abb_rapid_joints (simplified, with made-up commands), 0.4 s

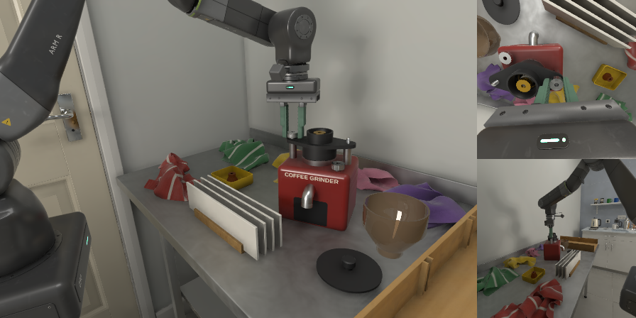R joints -9 45 65 0 70 145, 656 25 203, 0 0 -100, -69 72 0, 26. Torso joints 460. Base. Camera 306 -564 396, 31 88 -35, 93 -36 -7
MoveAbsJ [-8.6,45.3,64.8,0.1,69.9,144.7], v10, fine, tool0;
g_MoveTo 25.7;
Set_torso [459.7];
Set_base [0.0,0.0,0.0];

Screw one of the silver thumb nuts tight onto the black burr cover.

MoveAbsJ [-8.6,45.4,64.7,0.1,70.0,143.8], v10, fine, tool0;
g_MoveTo 40.7;
